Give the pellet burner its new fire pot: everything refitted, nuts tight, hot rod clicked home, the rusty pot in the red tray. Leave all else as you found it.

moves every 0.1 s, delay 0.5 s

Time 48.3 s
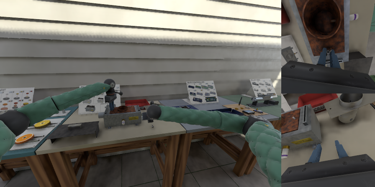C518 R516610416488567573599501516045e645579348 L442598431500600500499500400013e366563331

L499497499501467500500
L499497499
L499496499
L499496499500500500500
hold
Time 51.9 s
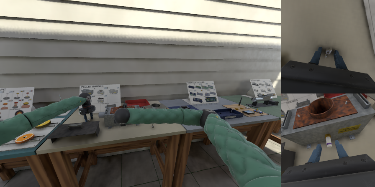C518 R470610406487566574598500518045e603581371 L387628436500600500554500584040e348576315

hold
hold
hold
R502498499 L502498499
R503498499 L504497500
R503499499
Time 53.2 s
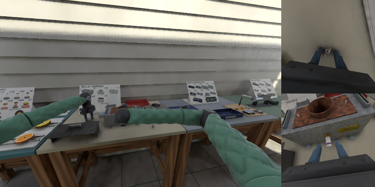C518 R471610406487566574598500518045e603581370 L388628436500600500554500584040e348576315

R499513511
R500508506
hold
R501499500
R501498499500500500460
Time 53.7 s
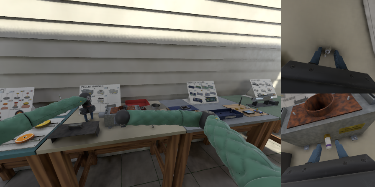C518 R470616411486566574598500519045e603585370 L388628436500600500554500584040e348576315

R501498499500500500460
R501498499500500500460
R501499500500500500470
hold
hold
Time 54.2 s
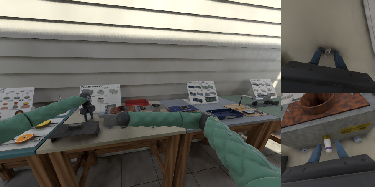C518 R469618412486565574598500519045e603586370 L388628436500600500554500584040e348576315

R501499499
R502499495
R502499491e500501500
R503498487
R504498486
R504498487
R502498489
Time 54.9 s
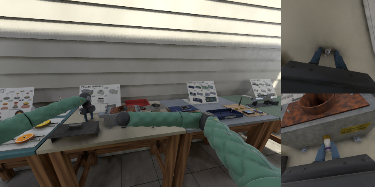C518 R469618412486565574598500519018e603586370 L388628436500600500554500584040e348576315

hold
R501499498500501500527
hold
hold
hold
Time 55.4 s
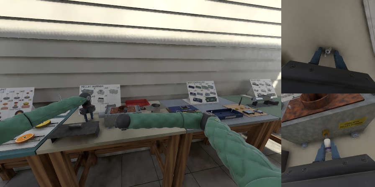C518 R471618406486565574598500519018e604586370 L388628436500600500554500584040e348576315

hold
hold
R502494496 L501492499
R503489492 L501485499500501501500
R503482487 L500475499502502503500
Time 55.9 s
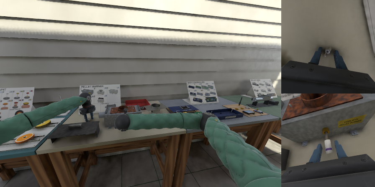C518 R471618405486565574598500518045e604587370 L388628436500600500554500584040e348576315

R503476485500499500500e501490501 L500467500505505506500
R503469494501498500500e502485501 L498470501510511512500
R501462507501497501540e502481501 L497476503515517518500
R498463520501496501540 L497482505519519519500
R497463530502494500540 L498482507521519518500
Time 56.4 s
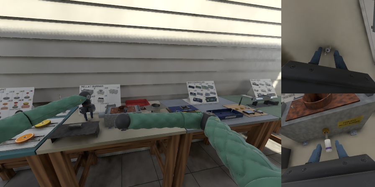C518 R471614402486565574598500518045e604585370 L387622436498600501555500583040e347573315

R496468537503493501540 L498482506523519517500
R496472540504492501535 L500482505523519516500
R496480538503492501500e503496499 L501481504522518514500
R496485533503494501500e501498500 L502483504519515511500
R498491524502496501500e498500501 L502487502514511508500
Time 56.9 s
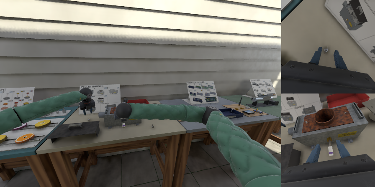C518 R470596409481564575597500525075e606575370 L385610439475591533577498564040e340566308

R499496514501497501500 L502492501509507505500e497508496
R500496507
L501495500502501500500
hold
L501498499500500500500
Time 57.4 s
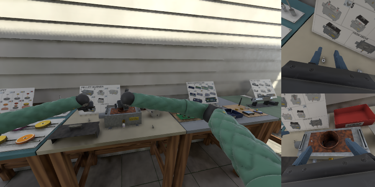C518 R468587428471560575593500536110e608571370 L386602441471565570593500538040e332567297

R501499499
R500503502
R499507504
R497513508
R496517511
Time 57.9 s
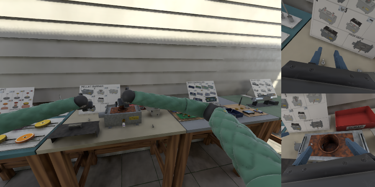C518 R468586429470559574593500538110e608570370 L386601442473562574594500535040e331567295

R496518511
R497516510
R498510507
R499505504
R500501501
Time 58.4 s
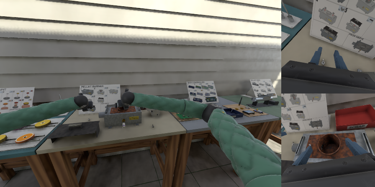C518 R466592433470560574593500538110e606574370 L386601442473562574594500535040e331567295

hold
R501499499501500500467
hold
R501499499500500500500
hold
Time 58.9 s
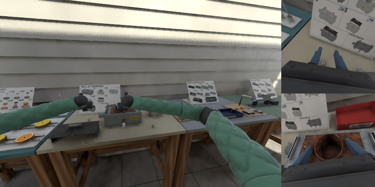C518 R465598437470559574593500537110e604577371 L386601442473562574594500535040e331567295

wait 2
R501493499
R501487499
R501476498
R501467498e496486502
R502458497e496482502
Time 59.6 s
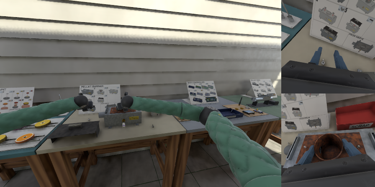C518 R465598437470559575593500537089e604577371 L386601442473562574594500535040e331567295

R502456497e495485502
R502457498e493485502 Le504503507
R502460502e493484502
R507466514e496489501
R512472527e499493500
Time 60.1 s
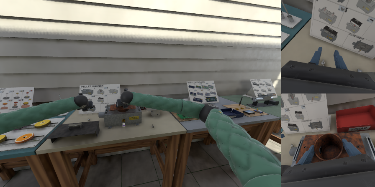C518 R465587436470560574593500538089e604571371 L386601441473562574594500535040e331567294

R518484539
R520494544
R521501547501499500500
R521504547e495508502
R520506546e494508502
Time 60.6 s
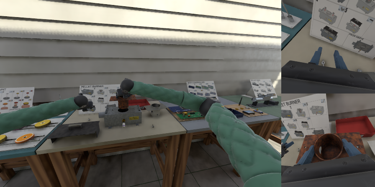C518 R467569443470560574593500538089e604562371 L386601441473562574594500535040e331566295

R520508547e491510503
R520510545501499500500e489510504
R521513545e486511505
R521515545e484511505
R519514545
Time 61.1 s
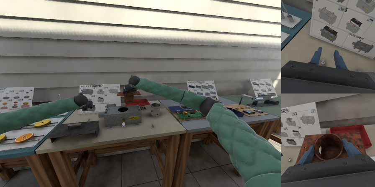C518 R477571469469560574592500539089e604564370 L386601441473562574594500535040e331566294

R518512541501500501500
R517511534
R513508523501499500500
R508504513
R504500505
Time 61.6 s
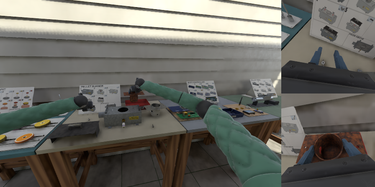C518 R486580494468560574592500540089e600567372 L386601441473562574594500535040e331566294

hold
hold
hold
hold
hold
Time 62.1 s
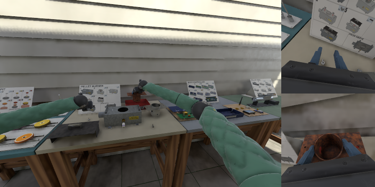C518 R491586507467559574591500541089e595570373 L386601441473562574594500535040e330566294

hold
R500495498
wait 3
R502502497
R502509497
R502519498
R502525498
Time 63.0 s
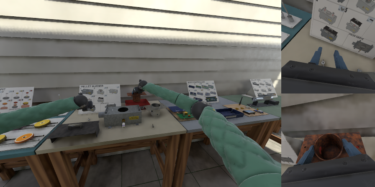C518 R491586507467559574591500541089e595570373 L386601441473562574594500535040e331566294

R502528497
R502523497
R502515497
R502507497
R502499498
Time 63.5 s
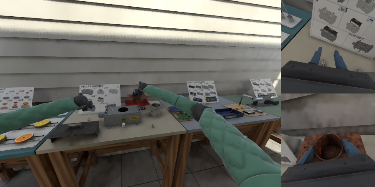C518 R491595507467559574591500541089e596575373 L386601441473562574594500535040e331566294

R501499499500500499521
hold
R501500499500500500500
hold
hold
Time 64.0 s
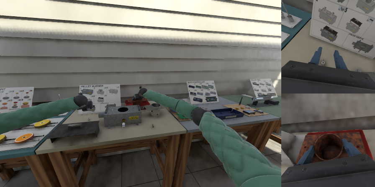C518 R492604506467559574591500541089e596579372 L386601441473562574594500535040e330566294

hold
hold
hold
R503494496e493498502
R504488493
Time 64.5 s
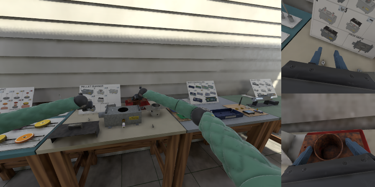C518 R491604507467559573591500541110e596579373 L386601441473562574594500535040e331567295

R506478488
R510474483
R519476476500501500500
R527484470
R534491466499501500500
R537497465e538502484
R540500464499501500500
